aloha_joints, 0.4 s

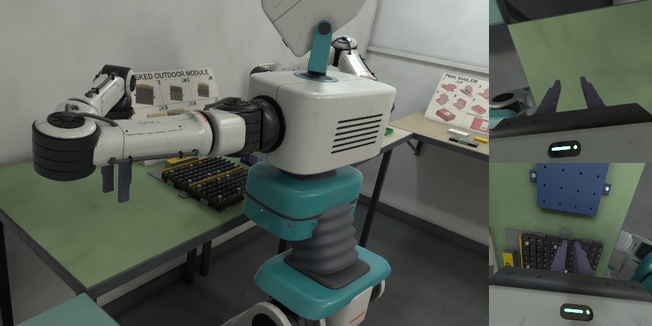R joints 115 35 -115 122 -77 71 -18, 359 -126 66, 0 1 -100, -99 -14 0, 18. L joints 82 90 -74 133 96 -96 -38, 300 360 90, 0 0 -100, 99 14 0, 50. Torso joints 287. Base. Camera -501 755 551, 66 -65 -38, -66 -74 13
[1.438, 1.573, -1.290, 2.327, 1.671, -1.676, -0.670, 0.39, 2.013, 0.616, -2.007, 2.136, -1.349, 1.237, -0.306, 0.14, 0.287, 0.000, 0.000, 0.000]

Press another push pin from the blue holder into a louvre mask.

[1.440, 1.571, -1.289, 2.327, 1.672, -1.679, -0.669, 0.39, 2.067, 0.926, -2.100, 2.155, -1.390, 1.313, -0.582, 0.14, 0.287, 0.000, 0.000, 0.000]
